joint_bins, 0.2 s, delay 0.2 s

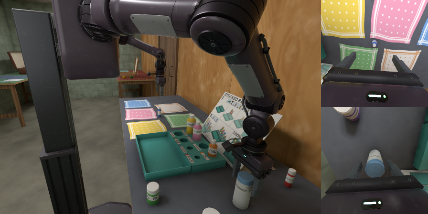R joints 78 65 -114 80 -54 1 118, 441 -441 94, -1 0 -100, 19 98 0, 75. L joints 96 53 -120 74 -66 10 102, 532 399 202, 0 0 -100, 19 98 0, 110. Torso joints 865. Base. Camera 2 -699 493, 42 85 -32, 90 -44 1

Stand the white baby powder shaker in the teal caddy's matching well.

127 127 128 127 128 129 128 174 128 128 128 128 128 128 128 255 128 128 128 128
